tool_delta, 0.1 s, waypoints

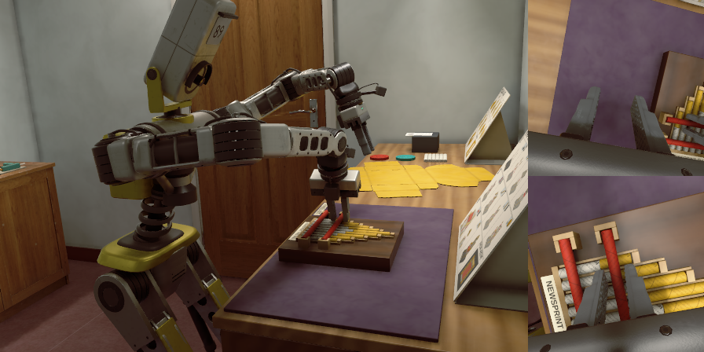R 162 387 1176, 13 94 32, 93 0 -38, 21. L 264 256 1329, 31 94 -13, -38 0 -92, 36. Base. Camera 457, -1 23 97, 100 6 0

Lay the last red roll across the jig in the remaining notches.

R500501476500500500500 B500500500
